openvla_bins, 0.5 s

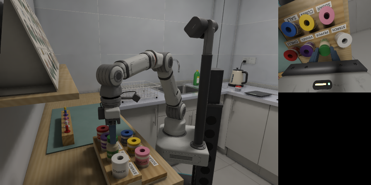R -95 161 579, 0 97 24, 24 23 -94, 37. Base. Camera 435, 0 -97 -24

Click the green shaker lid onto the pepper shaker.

128 143 132 128 128 128 63 128 128 128
